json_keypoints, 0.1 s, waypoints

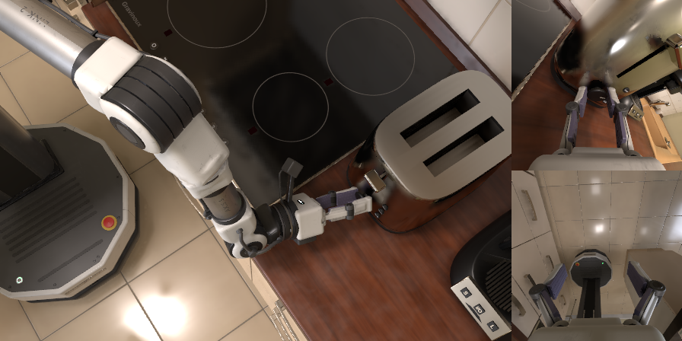R 660 -97 99, 0 0 -100, 0 -100 0, 96. L 628 606 53, 26 94 -23, 70 -2 72, 33. Camera 737 317 993, -26 17 -95, 57 82 0
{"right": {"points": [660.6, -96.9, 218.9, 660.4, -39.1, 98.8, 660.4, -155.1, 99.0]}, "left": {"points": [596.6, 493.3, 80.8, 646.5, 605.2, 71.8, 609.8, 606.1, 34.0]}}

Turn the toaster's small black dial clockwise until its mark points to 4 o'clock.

{"right": {"points": [660.6, -96.5, 218.8, 660.5, -38.6, 98.7, 660.5, -154.6, 98.8]}, "left": {"points": [603.6, 493.3, 87.2, 645.3, 605.2, 63.6, 610.2, 606.0, 41.6]}}
